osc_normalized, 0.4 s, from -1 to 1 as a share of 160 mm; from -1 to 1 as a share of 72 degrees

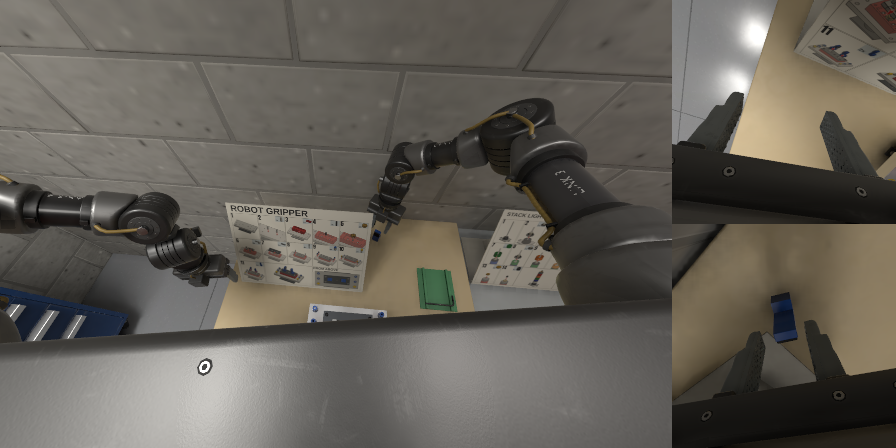R 514 -186 86, -11 7 -99, -58 -82 1, 40. L 336 317 151, 0 0 -100, 0 -100 0, 76. Base. Camera 118 -4 793, 51 -3 -86, -6 -100 0

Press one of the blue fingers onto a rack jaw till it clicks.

[-0.002, 0.000, -0.276, -0.001, -0.001, 0.004, 0.27, 0.000, 0.000, 0.000, 0.000, 0.000, 0.000, -0.38, 0.000, 0.000, 0.000]
